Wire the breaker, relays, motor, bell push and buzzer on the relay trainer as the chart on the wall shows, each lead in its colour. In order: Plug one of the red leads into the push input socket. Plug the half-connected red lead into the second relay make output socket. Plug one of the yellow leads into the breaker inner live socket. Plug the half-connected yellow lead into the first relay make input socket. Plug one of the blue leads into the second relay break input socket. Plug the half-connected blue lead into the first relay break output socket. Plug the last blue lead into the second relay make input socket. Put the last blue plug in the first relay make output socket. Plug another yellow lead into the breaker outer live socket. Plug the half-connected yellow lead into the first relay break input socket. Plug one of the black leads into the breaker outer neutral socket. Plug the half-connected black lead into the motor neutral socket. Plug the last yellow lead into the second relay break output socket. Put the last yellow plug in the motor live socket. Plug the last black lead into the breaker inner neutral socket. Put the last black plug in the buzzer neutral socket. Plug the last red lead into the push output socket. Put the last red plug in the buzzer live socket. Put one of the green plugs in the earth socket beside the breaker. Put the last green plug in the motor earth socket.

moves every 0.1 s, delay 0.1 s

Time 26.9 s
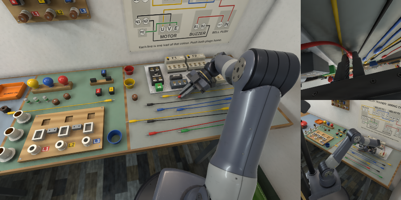C552 R537633361431565468541499409010e560552310 E520552

R503467500504494493500
R503461501506492490500
R503457503508489487500
R505456504509487485500
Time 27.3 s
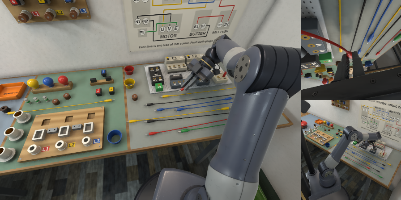C552 R538621362440573467548500412010e557546304 E520552

R507456508511486484500
R509459511512486485500
R513463516513485485500
R516468521514485486500
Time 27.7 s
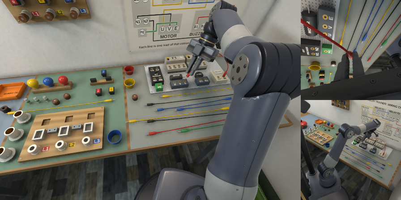C552 R541602366466589471565500424010e551542299 E520552

R519475526515486487500
R522481530515486487500
R525490533516486488500
R526499536517486489500
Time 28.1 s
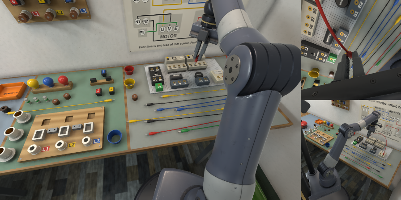C552 R550590379493599489582500443010e549543301 E520552

R527506536518486490500
R527512536519485491500
R526516535520485492500
R525520534520486493500
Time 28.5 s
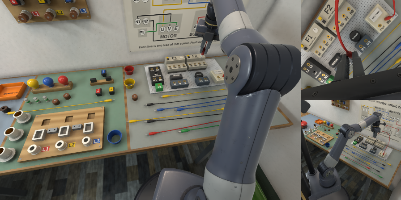C552 R562593395506599516593500463010e550544302 E520552

R524524533520486494500
R523526531520486495500
R521527529519487497500
R519528525518488498500
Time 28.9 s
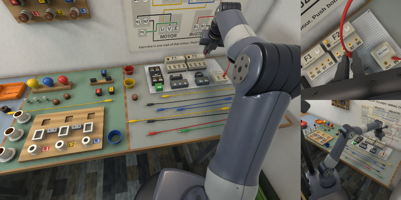C552 R570602408509591542598499481010e553543300 E520552

R515527519515490499500
R511524514511493500500
R507519508506497500500
R503514503503499500500
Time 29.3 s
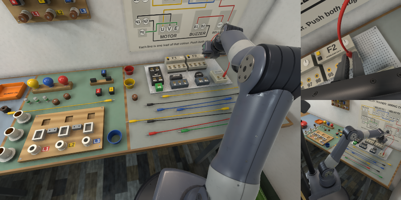C552 R577615418502579562600500497010e557545302 E520552

R500509499
R500506499
hold
R500500499
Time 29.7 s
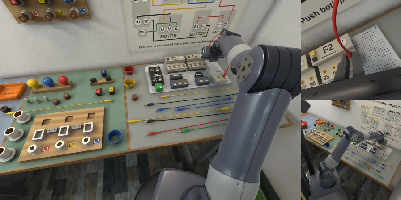C552 R577619419502578563600500498010e558546304 E520552

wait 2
R501500498
R501502497501500500500
R500503497
R500503498
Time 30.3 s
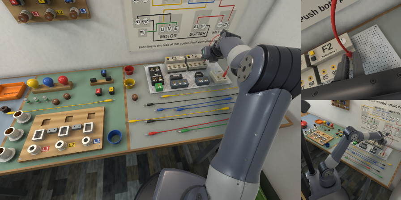C552 R578620419502577564600500497010e558546304 E520552

R500503499
R500504499
hold
hold
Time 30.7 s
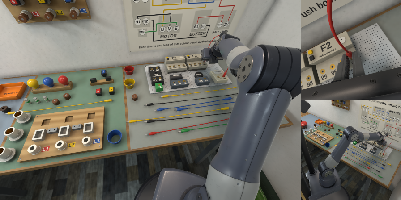C552 R578621419502577564600500497010e558546304 E520552

R500506499
R500511499
R500516499
R500517499
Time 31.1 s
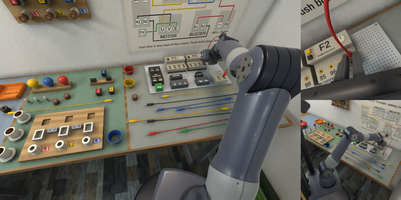C552 R578623419502576565600500497010e558547305 E520552

R500519499
R500519498
R500512498
R500508498
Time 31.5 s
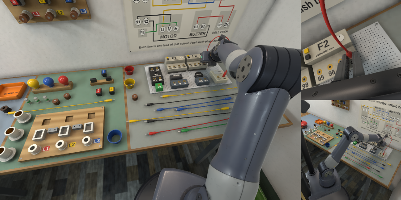C552 R578625419502575566600500497010e559547305 E520552

R500503498
R500498498
R500496498
hold
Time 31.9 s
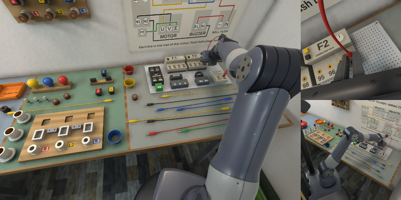C552 R578624418502577564600500497010e558547304 E520552

hold
R500496499500500500510
R500497499500500500507
hold
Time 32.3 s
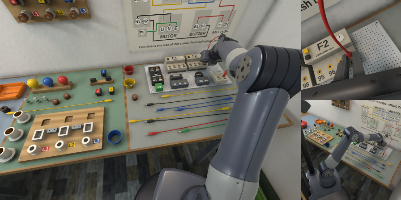C552 R578624418502577563600500497010e558547305 E520552

hold
hold
hold
R500499498
R500498497
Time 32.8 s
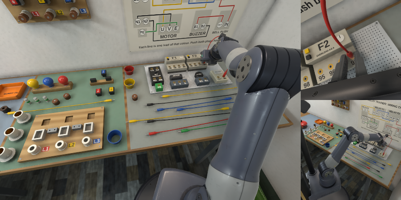C552 R577624419502577563600500497017e558547305 E520552

R500494496
R501489493
R500484489
R498481486499502500500
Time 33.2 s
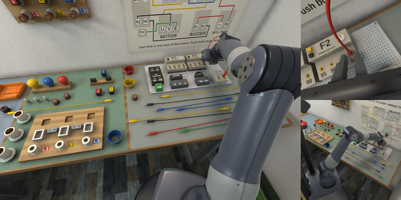C552 R578621416502577563600500497017e558545303 E520552

R494482483495504501500
R489486482491507501500
R485492481488510501500
R482497479485513502500
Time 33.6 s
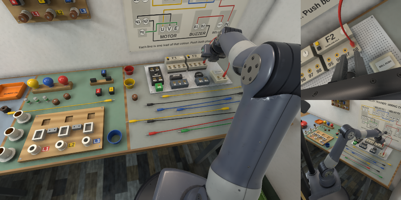C552 R574614409506583556599500489017e555541298 E520552

R481501478483515504500
R480502479483516505500
R479502479483516505500
R478502479483516507500
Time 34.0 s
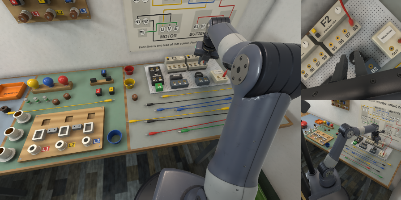C552 R565615400511594531594500467017e551541299 E520552

R479502479483516508500
R479502479484516509500
R479502479484515510517
R479502479485515511500
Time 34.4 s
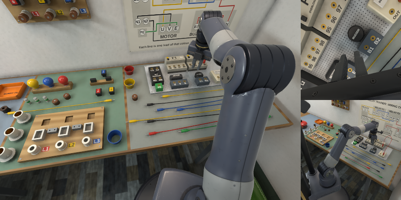C552 R557615393505600508585500447017e549545304 E520552

R479502480486516512500
R479501480487516513500
R479501480487516514500
R479502479488516514500
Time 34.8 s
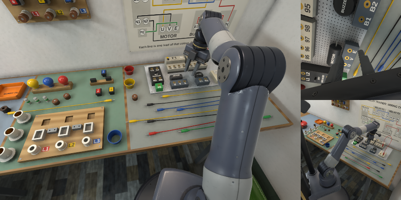C552 R548616384487598487570500428034e549548307 E520552

R480502479489516515500
R480501480490515516500
R480502480491515516500
R480502480492516516500
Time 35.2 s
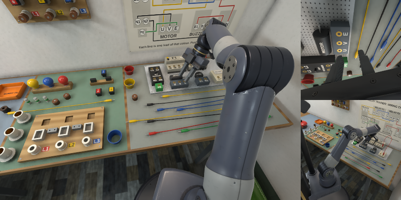C552 R537618374458588477548500412034e552547306 E520552

R480503481494516517500
R481506482495515517500
R484507484496513515500
R488508487497510511500
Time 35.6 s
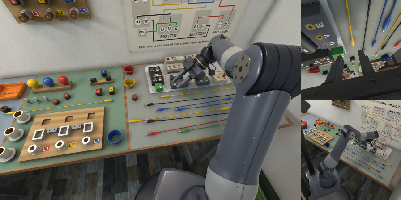C552 R528620366433572482526500403034e554544301 E520552

R492507491498507507500
R495506494499504504500
R498503497500501502500
hold
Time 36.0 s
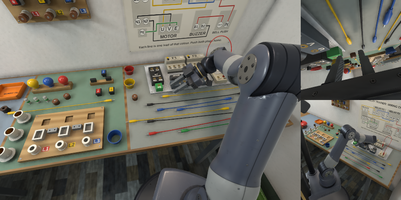C552 R525623363425565487517500401034e555542299 E520552

R501500499
R501500499500500500500
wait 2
R498502499500500500482
R495505498
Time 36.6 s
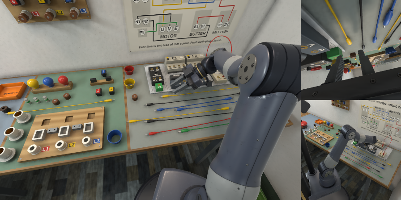C552 R525623363425564487517500401034e555542299 E520552

R490510497
R487514497
R487516497
R489515497
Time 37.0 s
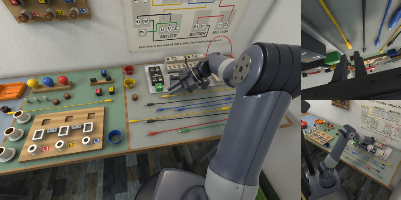C552 R520629362425564487517499401016e554543301 E520552

R492513497
R495511499500501500500
R498508499
R499505499
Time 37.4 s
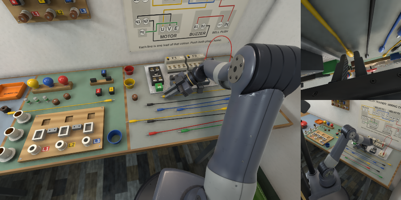C552 R517635362425564487516499401016e552545303 E520552

R500502499
hold
R500501499500500500484
hold
hold
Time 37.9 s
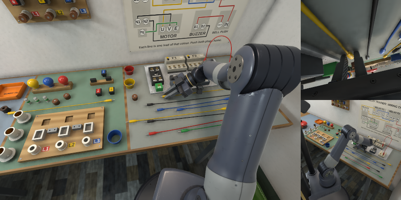C552 R517635362424564487516500401015e552545304 E520552

hold
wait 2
R500497499
R501493498
R500487495501498498500
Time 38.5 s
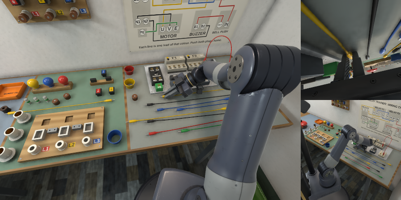C552 R517635362424564487516499401010e552545303 E520552

R497483491501496497500
R491482483501493494500
R487484475502490491500
R481487466504487488500
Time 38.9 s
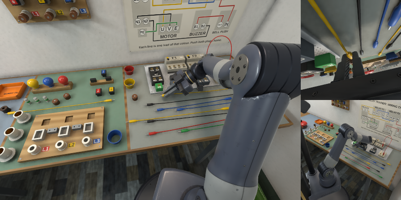C552 R516630359427567485520500402010e550541298 E520552

R477490460505485486500
R475492457506484485500
R475492456507483485500
R475492457508483486500
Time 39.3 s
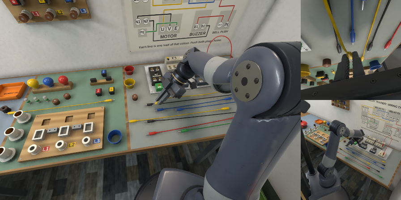C552 R506625342449583476543500410010e542533283 E520552

R476492458509483487500
R479493466509483487500
R483493477510483488500
R491494497511483489500
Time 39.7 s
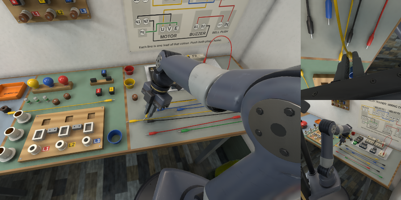C552 R496622326471593477562500422010e538528267 E520552

R498494517512483489500
R504495536513483490500
R509495549514483491500
R512495555515483492500
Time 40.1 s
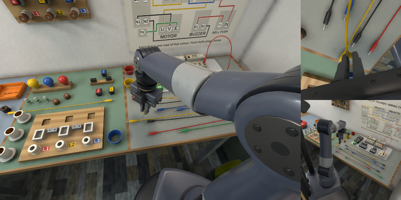C552 R493619331495600492583500444010e535528267 E520552

R513495557516483492500
R513495557516483493500
R513495558517482495500
R513495558517482496500
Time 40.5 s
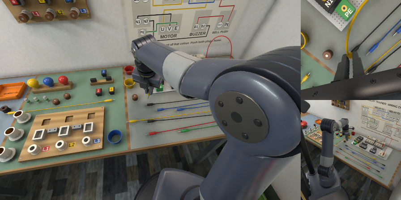C552 R498617355506599515594500467010e531531275 E520552

R512495558518483497500
R512495558518483498500
R513495557518483499500
R513495555517484501500
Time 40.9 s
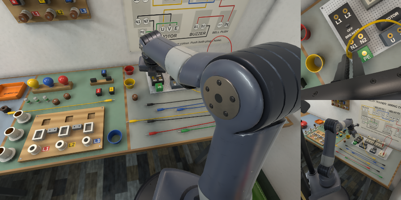C552 R503615380503592540600500493010e531534283 E520552

R512497550516485501500
R509501540513488501500
R507505529509491502500
R505507517505495502500
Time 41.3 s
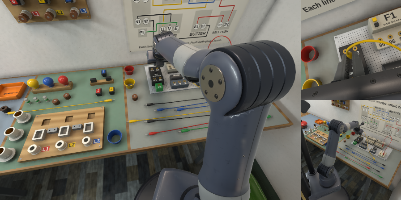C552 R507615402491581558599499516010e533537291 E520552

R503509507503498501500
R501507501
R501505499
hold
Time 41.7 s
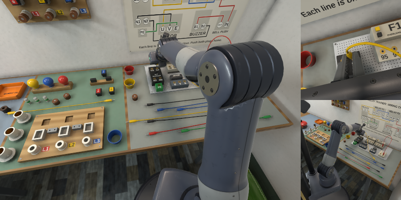C552 R508618407487577562598500521010e534539295 E520552

hold
hold
hold
R501501499
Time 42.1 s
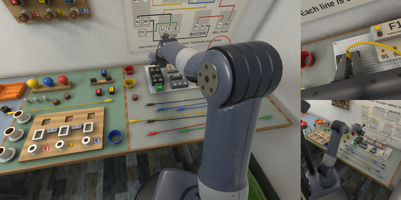C552 R508619407487577562598500521010e534539295 E520552

R502502499501500500500
R502503499
R502503499
R501504499
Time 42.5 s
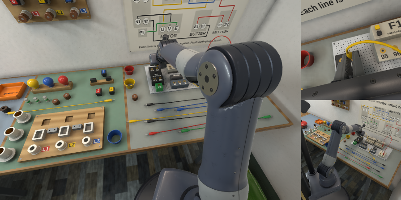C552 R508620407487577563598500521010e534540295 E520552

R501503499
hold
hold
hold
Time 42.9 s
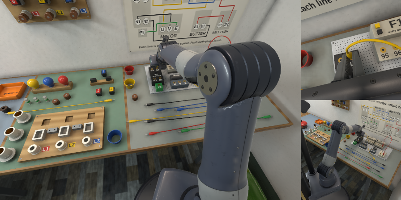C552 R508622407487577563598500521010e534540295 E520552

R501505499
R501510499
R501514500
R501516500
R501516500
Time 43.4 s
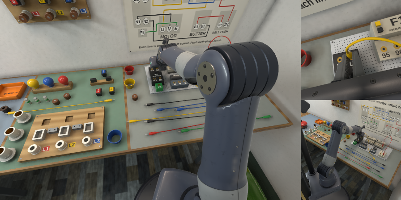C552 R508623407487576563598500521010e533540297 E520552

R501515500
R501512499
R501509499
R501503499
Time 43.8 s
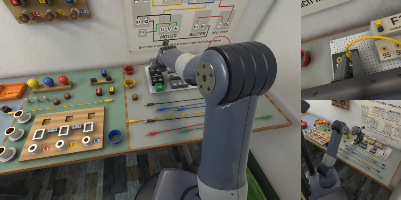C552 R508625407486575565598500521010e533541297 E520552

R501498499
R501497499
hold
hold
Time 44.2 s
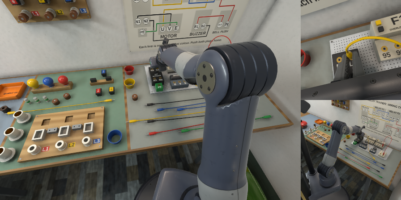C552 R508624407487577563598500521010e533540296 E520552

R501497499500500500510
R501497499500500500507
hold
R500500499
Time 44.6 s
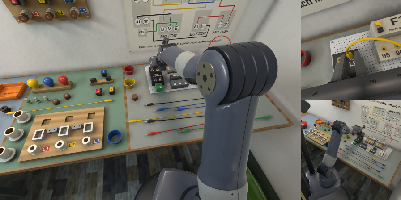C552 R508624407487577563598500521017e533540296 E520552

hold
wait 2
R501498498
R502494496
R502489493
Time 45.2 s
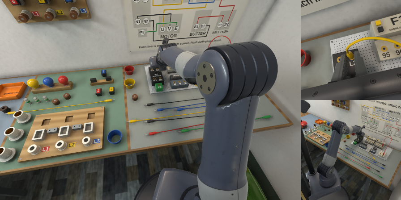C552 R508624406487577562598500521017e533540296 E520552

R503484490499500500500
R506481486498499500500
R511481485495497499500
R516485485491494498500
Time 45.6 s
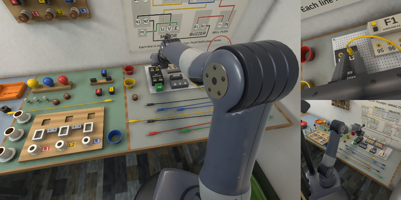C552 R510617402487578561598500522017e535537291 E520552

R521490485487491496500
R525494485484488495500
R528497485482487494500
R529499486482486492500
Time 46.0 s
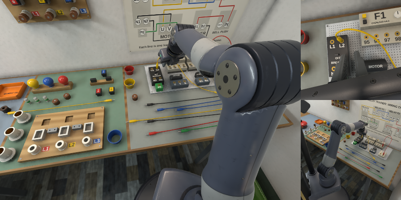C552 R520613396484590541593500536017e539536290 E520552

R529500486482486491500
R530499485483487490500
R530499485483487489500
R530499486483486488500
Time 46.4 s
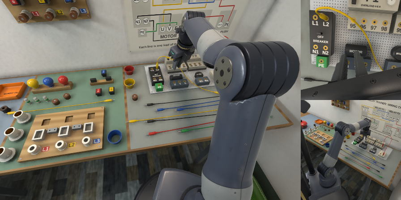C552 R533613389492599513584500555017e542540297 E520552

R529500486484486488539
R529499486485487487500
R530499486486487485500
R530499486486486485500
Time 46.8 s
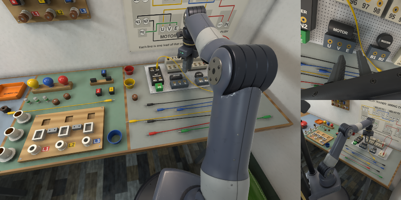C552 R544612384508599492572500569027e543546305 E520552

R529498486487486484500
R529498486488486483500
R528499486489487483500
R529499487490487483500
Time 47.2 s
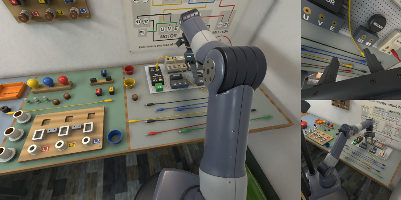C552 R558612378538589476554500584056e541549308 E520552

R528498487491487483500
R527499487492487482500
R524500489494488484500
R519502491496491488500
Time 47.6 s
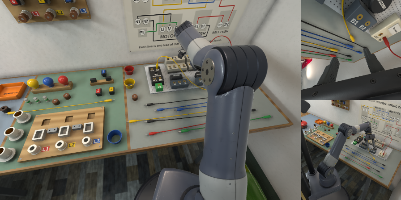C552 R570612373564573475536500593056e540547307 E520552

R513502493497494492500
R507503496499496495500
R503502498
hold
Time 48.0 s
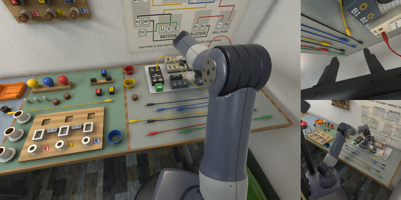C552 R575613371573564479528500596056e539546305 E520552

hold
hold
R503503498500500500460
R506508498
R510514497
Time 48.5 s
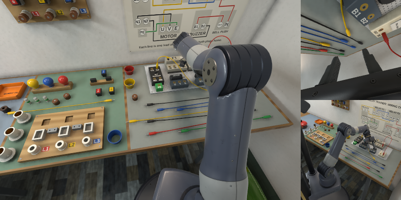C552 R575614371573564479528500596051e540546305 E520552

R513519496500501500500
R516523495
R517524495
R516523495
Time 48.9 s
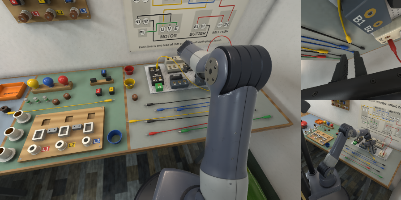C552 R582624369573564478529500596016e542547307 E520552

R514521496
R511518496
R508515497
R505511498
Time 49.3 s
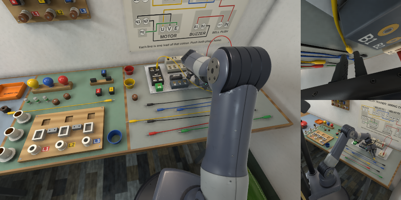C552 R587633368573564478529500596016e544549309 E520552

R502507498
R501503499
hold
hold
R500501499500500500484
